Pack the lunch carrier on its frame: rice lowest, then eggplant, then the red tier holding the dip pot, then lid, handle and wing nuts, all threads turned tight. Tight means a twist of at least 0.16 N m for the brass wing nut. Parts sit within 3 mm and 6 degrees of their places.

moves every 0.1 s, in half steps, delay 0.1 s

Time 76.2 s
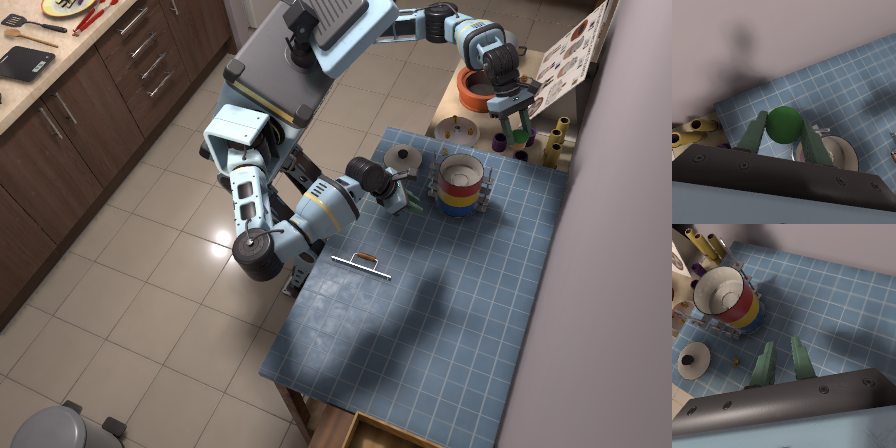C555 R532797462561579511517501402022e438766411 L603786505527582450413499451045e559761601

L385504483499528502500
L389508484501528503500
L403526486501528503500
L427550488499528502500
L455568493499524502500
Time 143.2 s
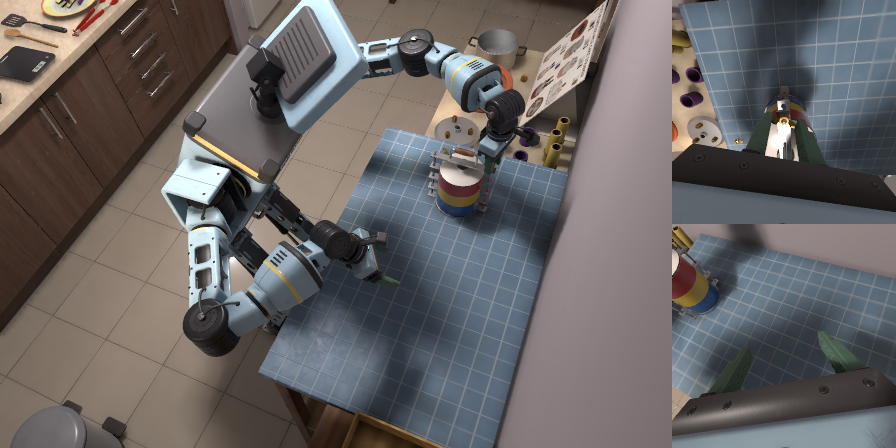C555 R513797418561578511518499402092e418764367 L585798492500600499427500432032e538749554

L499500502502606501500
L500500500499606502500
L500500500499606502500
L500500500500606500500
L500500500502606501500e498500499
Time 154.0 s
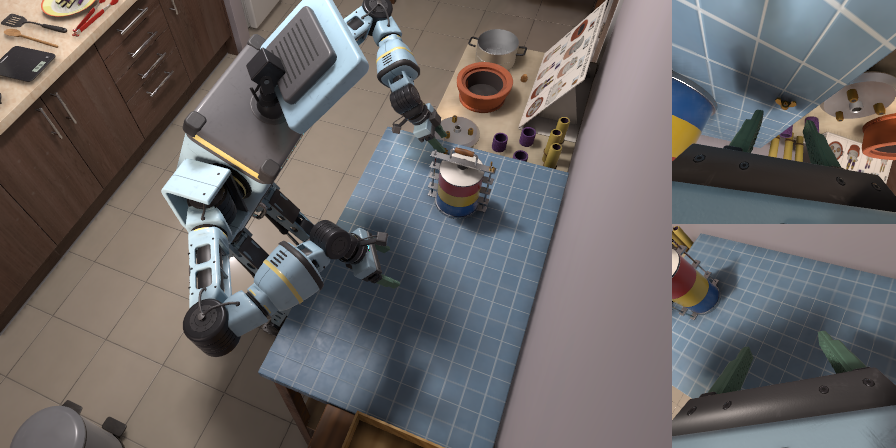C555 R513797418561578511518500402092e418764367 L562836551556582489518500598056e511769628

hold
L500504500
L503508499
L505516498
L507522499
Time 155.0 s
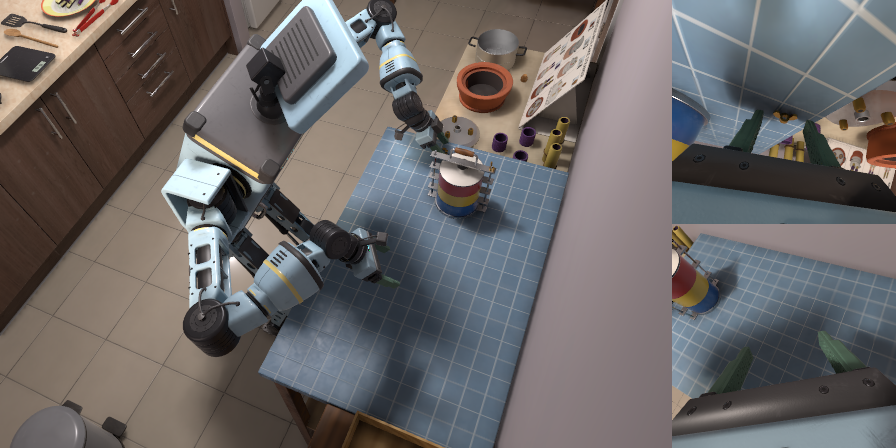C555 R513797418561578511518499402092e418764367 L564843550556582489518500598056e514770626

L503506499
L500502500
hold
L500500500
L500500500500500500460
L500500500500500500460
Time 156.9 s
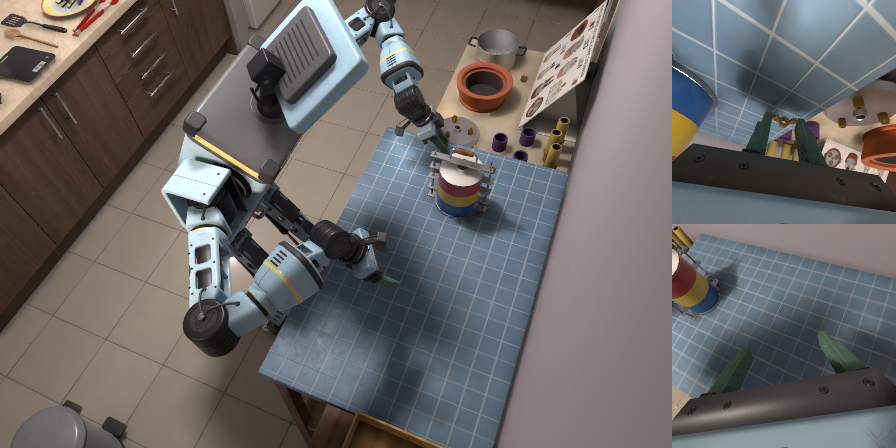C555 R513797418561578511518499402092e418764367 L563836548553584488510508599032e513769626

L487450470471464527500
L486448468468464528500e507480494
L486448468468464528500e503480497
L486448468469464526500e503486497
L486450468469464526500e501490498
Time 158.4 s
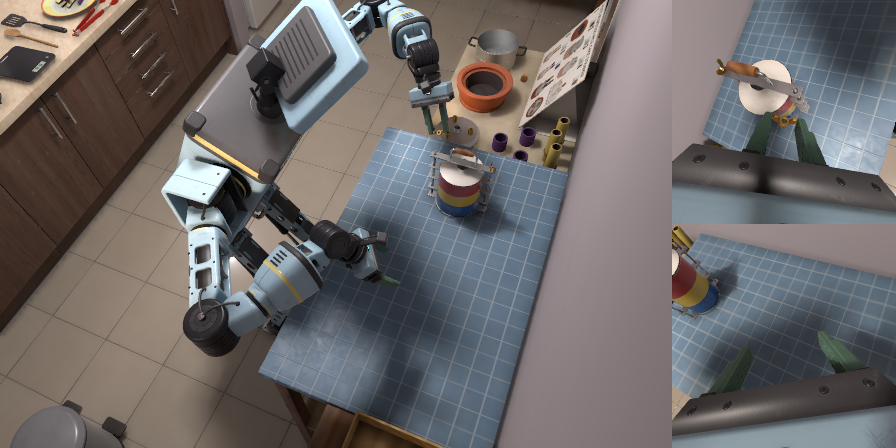C555 R513797418561578511518499402092e418764367 L552793523519580443411539525032e514760625

L490466467467464525500
L491486470467464525500
L493514471469466526500
L494534473473468523500
L495538481478476516500
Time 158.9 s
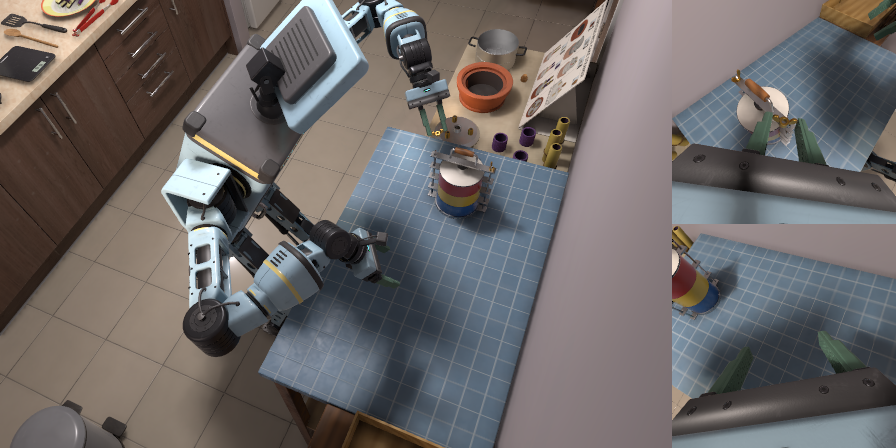C555 R513797418561578511518499402092e418764367 L549785513524564427403513480032e513761626

L495536487484484511500
L496528494492492508500
L499516497
L500508500
hold
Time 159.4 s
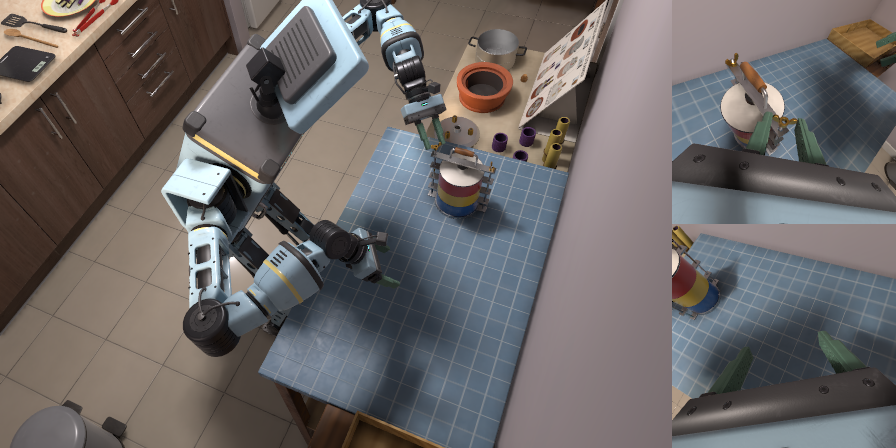C555 R513797418561578511518499402092e418764367 L549793510528558423406500466032e513764626

hold
hold
L501502498499500497500
L501504498497500497500
L500504500
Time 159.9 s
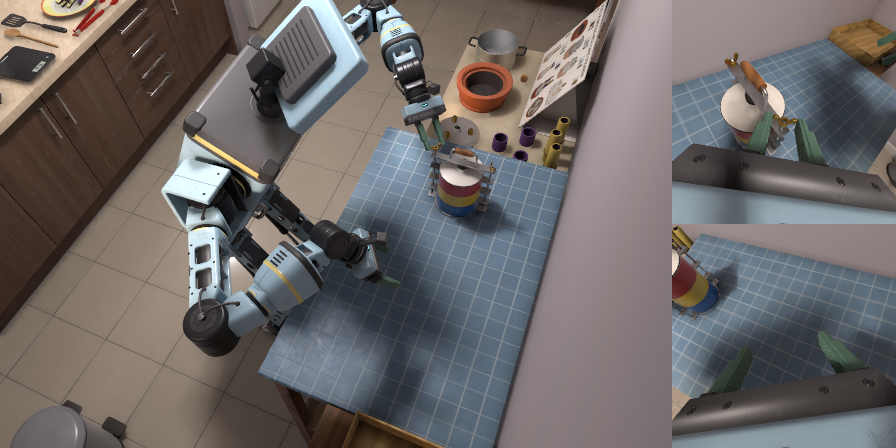C555 R513797418561578511518499402092e418764367 L549794510528557423406501466032e513764626

L500504500
L500508500
L500512500
L500512500
L500512500e502494501
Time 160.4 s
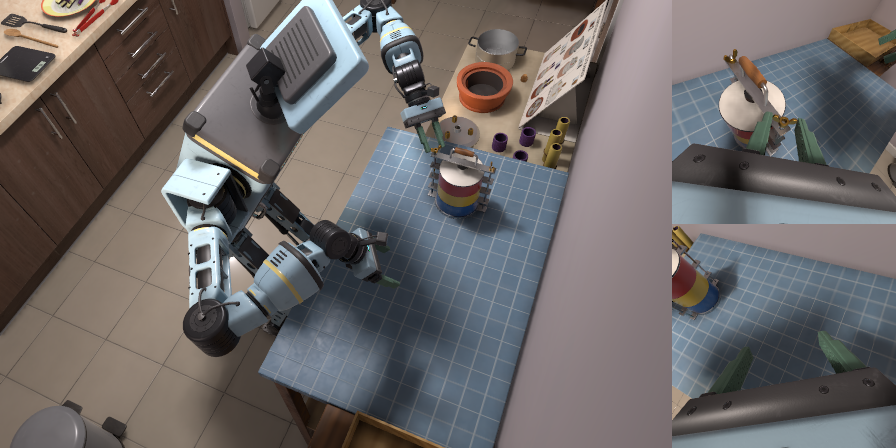C555 R513797418561578511518500402092e418764367 L549796510529557423406501466032e513765627

L500508500
L500504500
hold
hold
L498502499500500500512
L496504498
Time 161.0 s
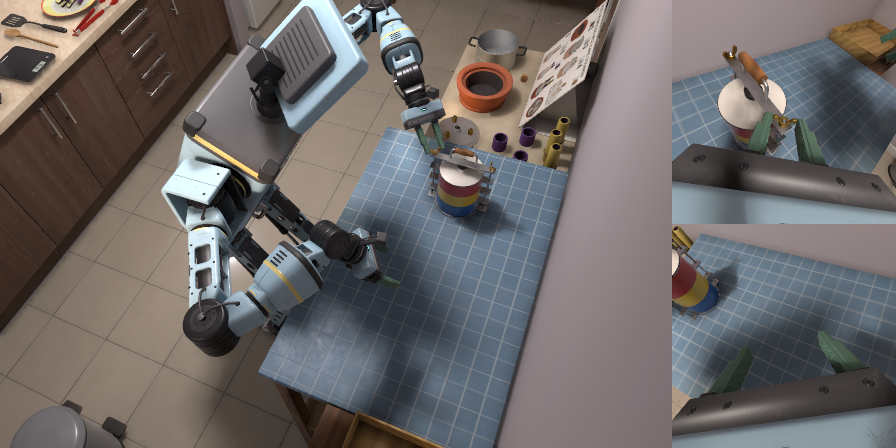C555 R513797418561578511518499402092e418764367 L549798510529556423406501466035e513764627

L498502499505500502500
L500500500513500506500
L501500498523500508500
L501500498532500512500
L500500500539500515500
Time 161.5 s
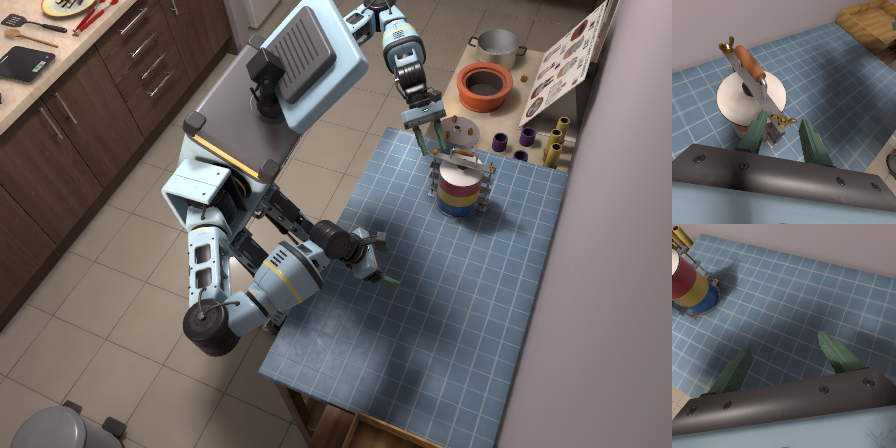C555 R513797418561578511518499402092e418764367 L548798509525567431406501466044e516762624

L500500500545500517500
L500500500547500516500
L500500500546500516500
L500500500545500517500
L500500500545500517500e532454418
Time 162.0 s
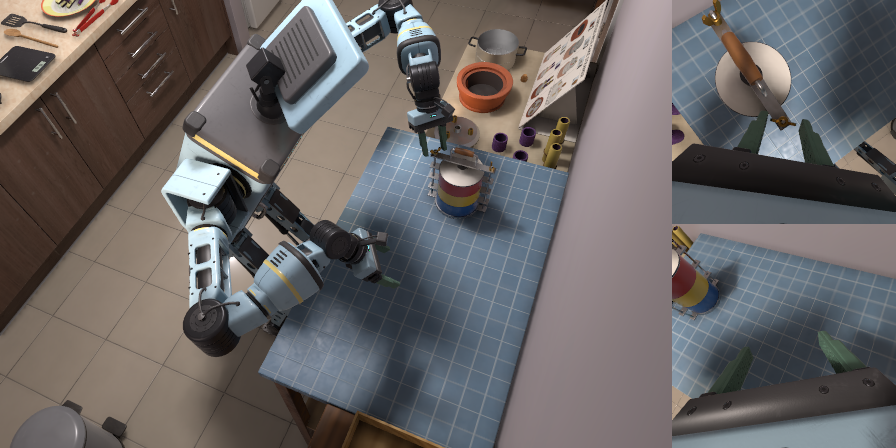C555 R513797418561578511518499402092e418764367 L548798509513593465406500466044e528752607

L500498500542500514500
L500496500538498512500
L500500500528498510500
L500500500516500507500
L499500502507500503500
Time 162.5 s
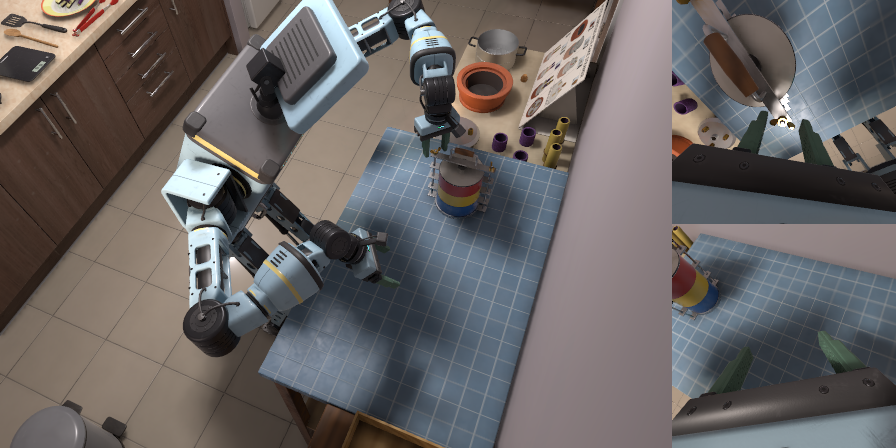C555 R513797418561578511518499402092e418764367 L548798509500600498406500466044e534743587

hold
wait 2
L502498501
L504498502
hold
hold
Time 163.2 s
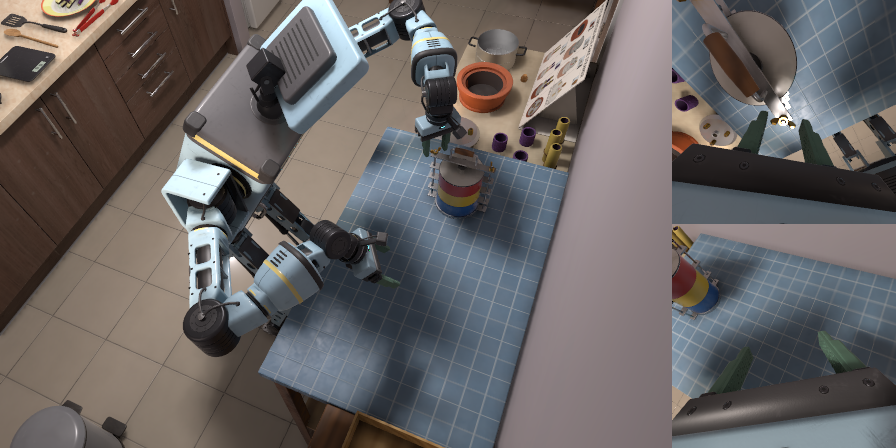C555 R513797418561578511518499402092e418764367 L548798509500600499406500466044e534743585

L500500500500498500460
L500500500500498500460
L500500500500500500462
hold
L500500500500508500500
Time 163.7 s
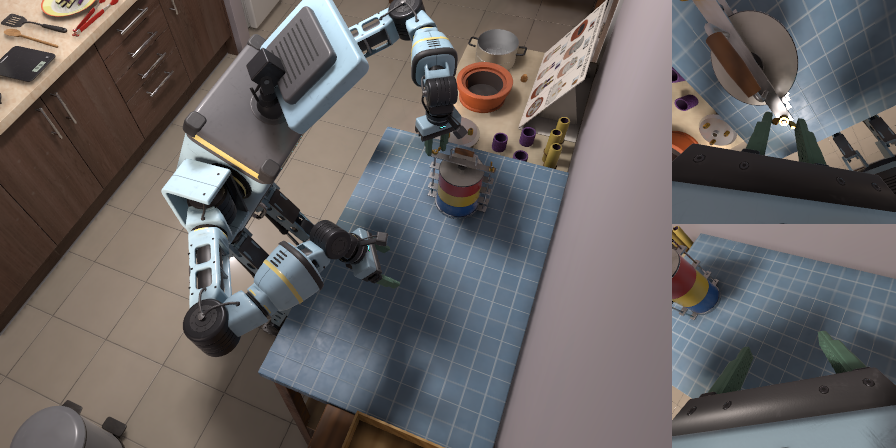C555 R513797418561578511518500402092e418764367 L548798510500600499406500465033e534743586

L500500500500540500500
L500500500500576500500
L500500500500592500500
L501500498500596500500e502506501
L500500500500596500500
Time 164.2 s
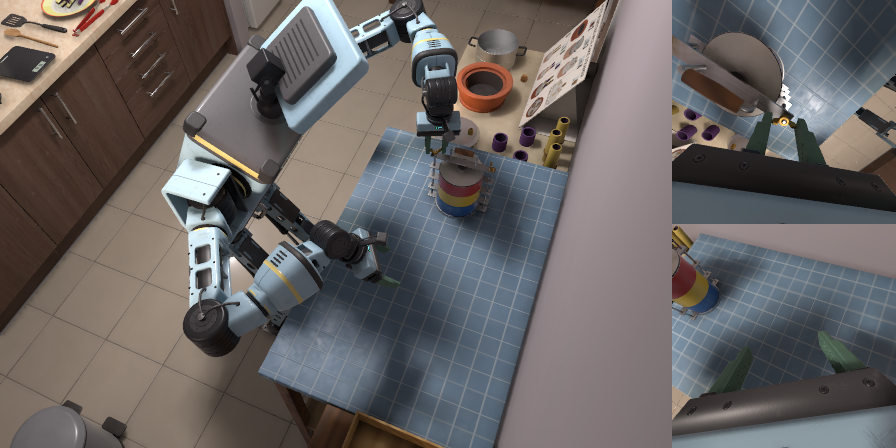C555 R513797418561578511518500402092e418764367 L548798510500600500401500513032e535745586

L500500500500596500500
L500500500500596500500
L500500500500596500500e502508501
L498500499500594500500
L498500499500588500512
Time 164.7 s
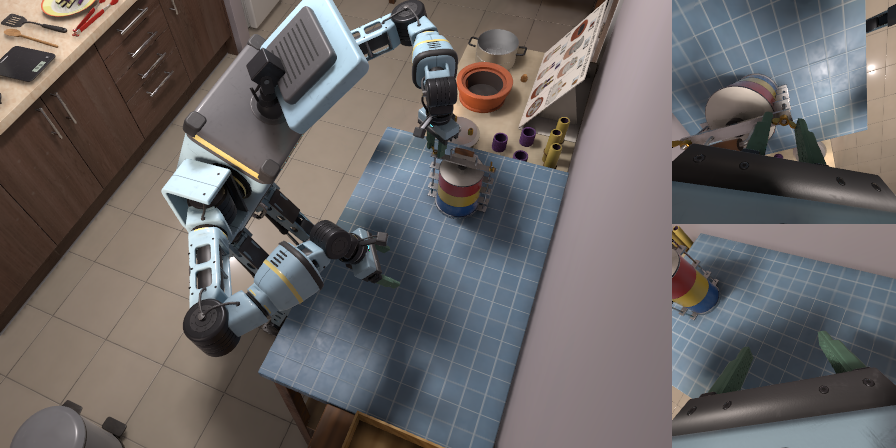C555 R513797418561578511518500402092e418764367 L549798510500600499451501587032e536748586

L498500499499556502500
hold
L500500500500502500500
L502500501500492500500
L502500501500454500500e497490501
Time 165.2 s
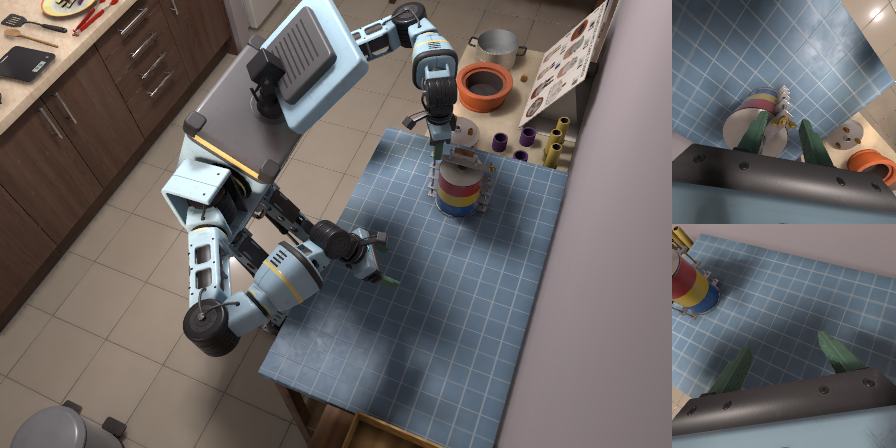C555 R513797418561578511518499402092e418764367 L548798509500600499491501600044e536750586

L500500500500414500500
L498500499500396500500
L500500500500392500500e496486498
L500500500500392500500
L500500500500392500500
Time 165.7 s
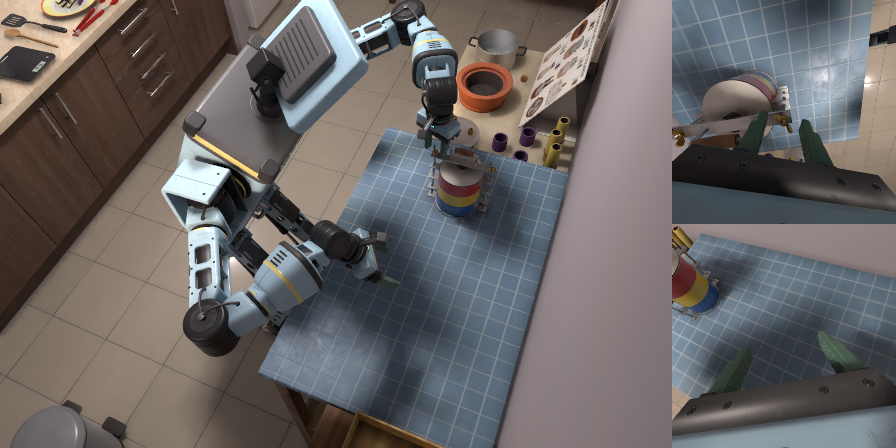C555 R513797418561578511518500402092e418764367 L548798510500600499425500566044e535747586

L500500500500394500500e496484500
L500500500500392500500
L500500500500392500500
L500500500500392500500e496488498
L500498500500394500500
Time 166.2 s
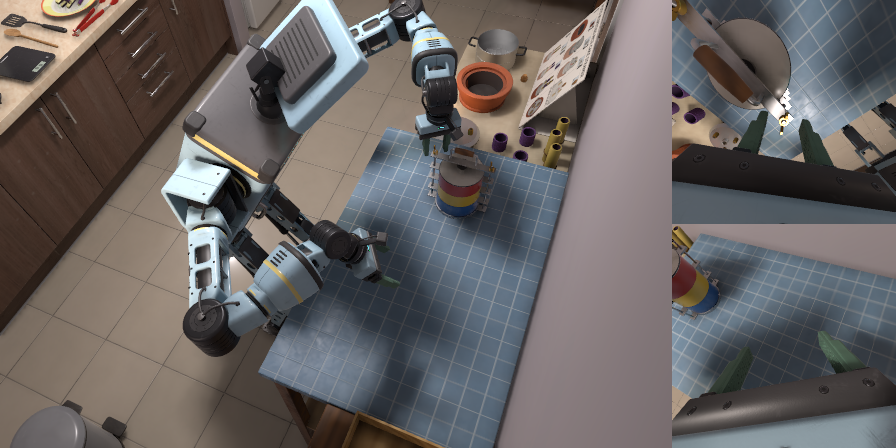C555 R513797418561578511518499402092e418764367 L548798509500600499405500469044e535744586

L500498500500392500500e495482498
L500500500500392500500
L500500500500394500500
L500502500500394500500e493480495
L502500501502400501500
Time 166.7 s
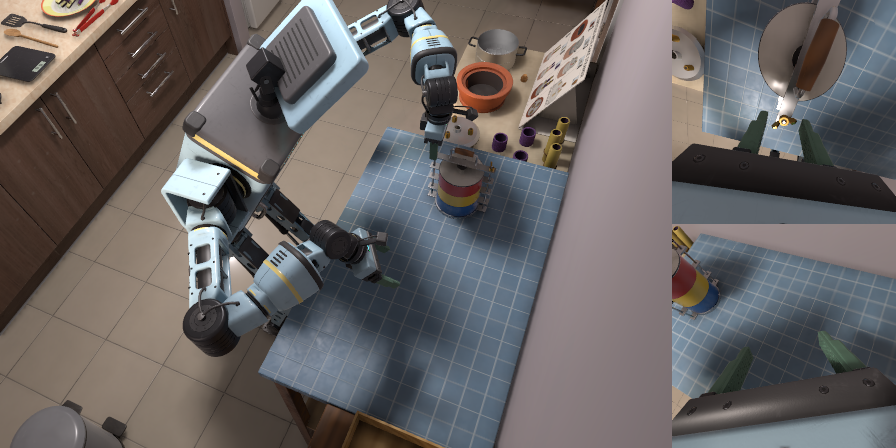C555 R513797418561578511518499402092e418764367 L548798509500600499477499403044e533740585

L500498500502438501500
L500500500500478500500
hold
L500500500500500500460
L500500500500502500460
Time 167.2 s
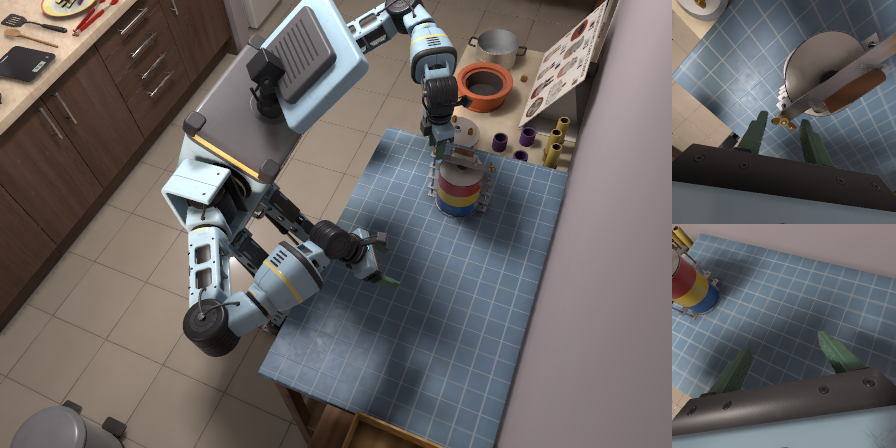C555 R513797418561578511518500402092e418764367 L548798509500600499526500403044e532737585

L500500500500502500460
L500500500500500500490
L500500500500508500490
L500500500500546500490
L500500500500586500500
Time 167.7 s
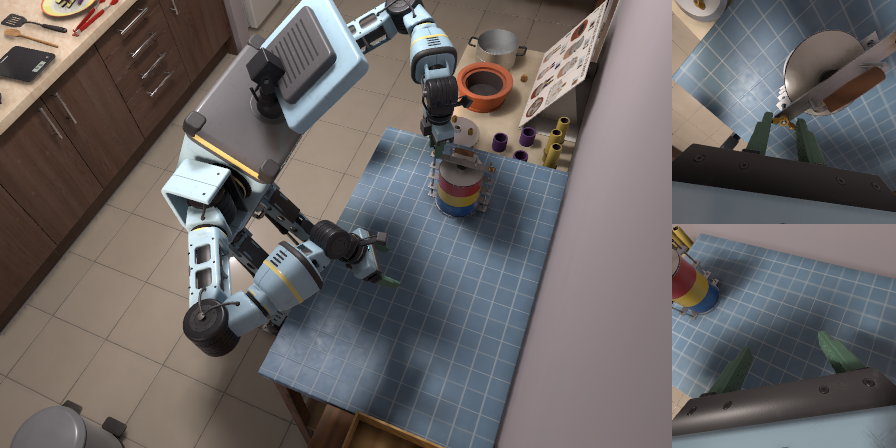C555 R513797418561578511518499402092e418764367 L548798509500600500523500403032e532737585

L500500500500604500500
L500500500500608500500e504512502
L500500500500608500500
L500500500500606500500
L500500500500608500500e503510503
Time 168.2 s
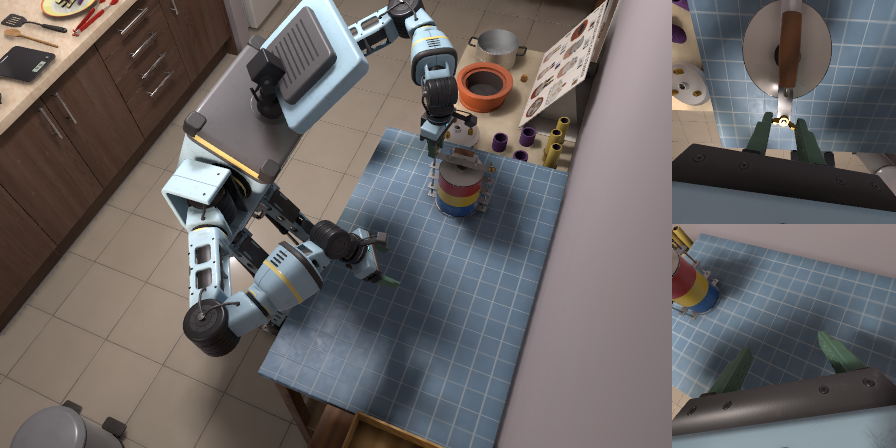C555 R513797418561578511518500402092e418764367 L548798509500600500435500424032e534741585

L500500500500608500500
L500500500500608500500
L500500500499606502500
L500500500499606502500e503508499
L500502500500608500500
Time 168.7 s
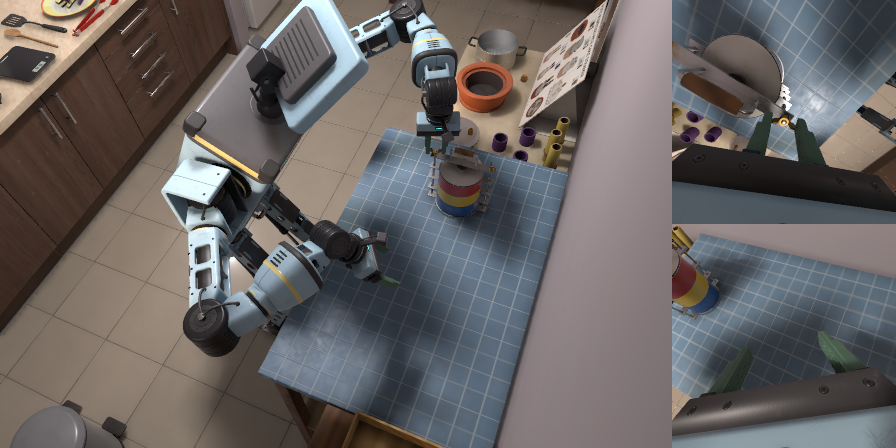C555 R513797418561578511518499402092e418764367 L548798509500600500401500517032e535746585

L500502500500608500500
L500502500500608500500
L500502500500608500500e503510499
L500502500502600501512
L500502500502562501500
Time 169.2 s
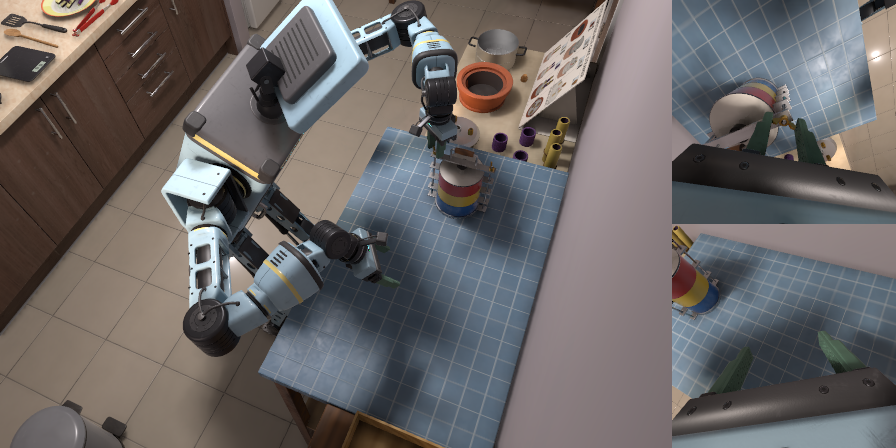C555 R513797418561578511518500402092e418764367 L548798509500600499455501589032e536749586

hold
hold
hold
hold
L500500500500456500500
L500498500500412500500e497488503
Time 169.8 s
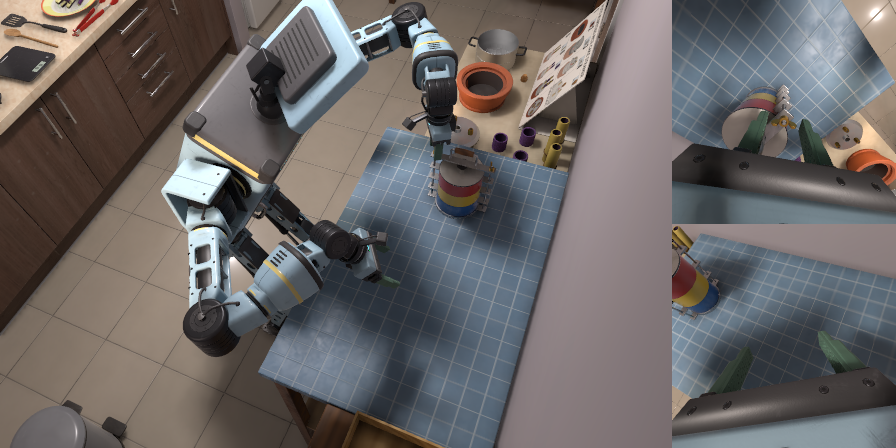C555 R513797418561578511518499402092e418764367 L548798509500600500490500600044e536750585

L500498500500398500500
L500498500498396499500e496484500
L500502500500396500500
L500498500500396500500
L500500500500394500500e496486500
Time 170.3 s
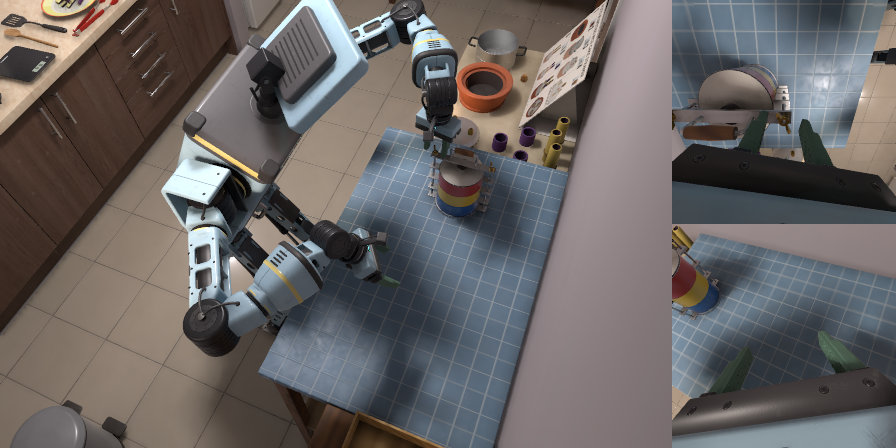C555 R513797418561578511518499402092e418764367 L548798510500600500415500552044e535746585

L500500500500396500500
L500498500500396500500
L500498500501396498500
L500500500501396498500e495482496
L500500500500396500500
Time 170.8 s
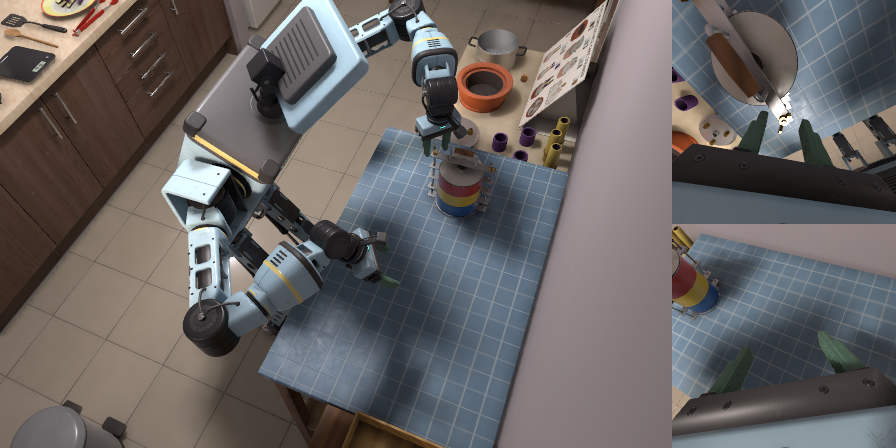C555 R513797418561578511518499402092e418764367 L548798509500600500410500456044e534743585

L500500500500396500500
L502500501500398500500e494482499
L502500501500398500500
L500498500500404500500
L498500499500440500500
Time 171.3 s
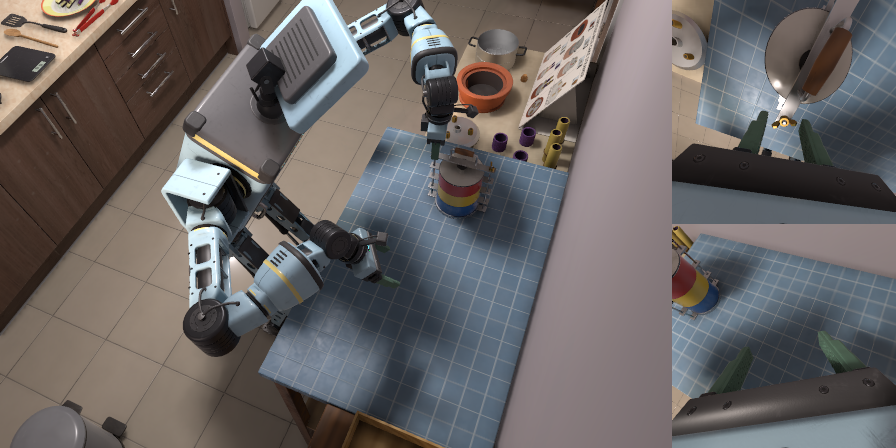C555 R513797418561578511518499402092e418764367 L549798510500600500478500402044e533739585

hold
L500500500500498500500
L500500500500500500460
L500500500500500500460
L500500500500500500460
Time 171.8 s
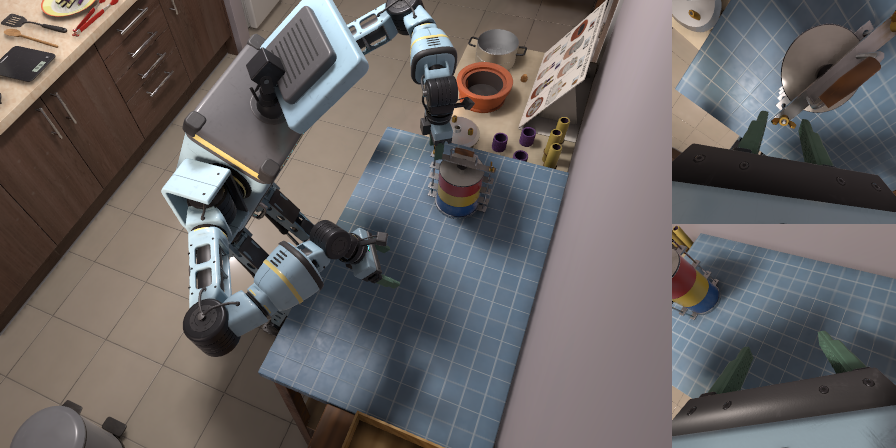C555 R513797418561578511518500402092e418764367 L548798509500600499515499401044e533738585

L500500500500500500467
L500500500500508500500
L500500500500546500500
L500500500500584500500e502506501
L500500500500602500500
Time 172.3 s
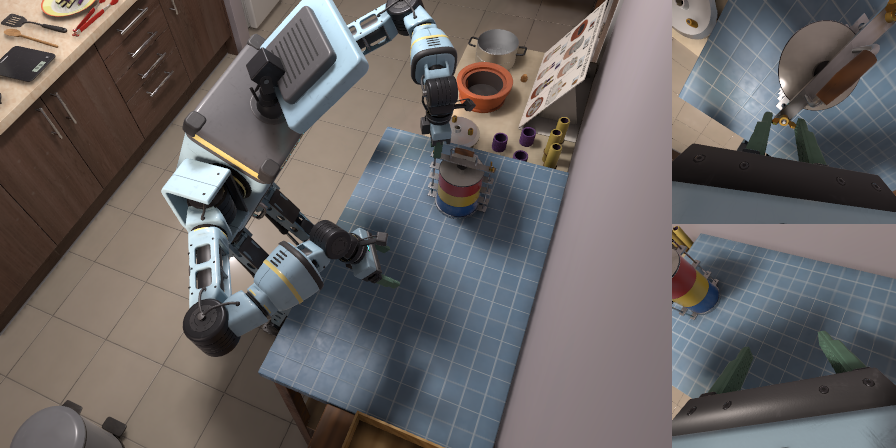C555 R513797418561578511518499402092e418764367 L548798509500600499500499400032e533739585

L500500500500604500500
L500500500500604500500
L500500500500606500500
L500500500500606500500e504512502
L500500500500604500500
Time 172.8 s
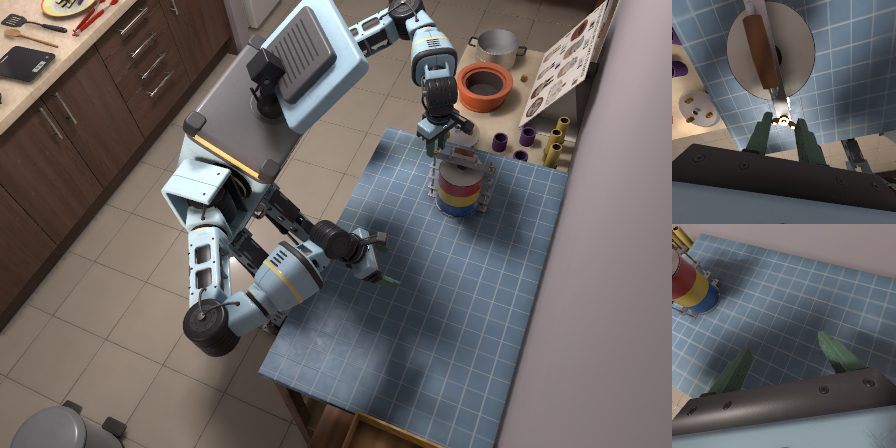C555 R513797418561578511518499402092e418764367 L548798509500600500422500437032e534743585

L500500500500604500500e502508501
L500500500500606500500
L500500500500606500500
L500500500500606500500
L500500500500606500500e503508499
